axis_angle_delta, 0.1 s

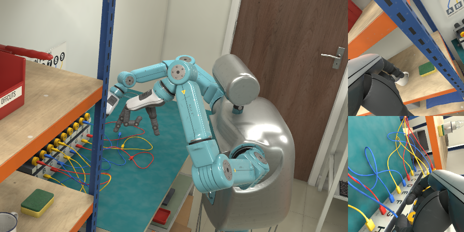R 597 -344 935, 46 -16 -87, 29 96 -3, 13, tips 18 27 106, 18 66 107, 6 44 74. L 475 300 1272, 0 0 -100, -100 0 0, 72, tips 15 12 123, 16 -105 124, 6 -44 74. Base. Camera 565 1471 1938, -14 -88 -46, -99 9 14

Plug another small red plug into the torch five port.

right position: -3.9 1.2 0.2; rotation: 0.02 -0.05 1.00 9.5; gripper: 1.4; thumb: 0.0 0.0 0.0; index: 0.0 0.0 0.0; middle: 0.0 -0.1 -0.1
left position: 0.0 0.0 0.0; gripper: 7.2; thumb: 0.0 0.0 0.0; index: 0.0 0.0 0.0; middle: 0.0 0.0 0.0
base: 0.0 0.0 0.0
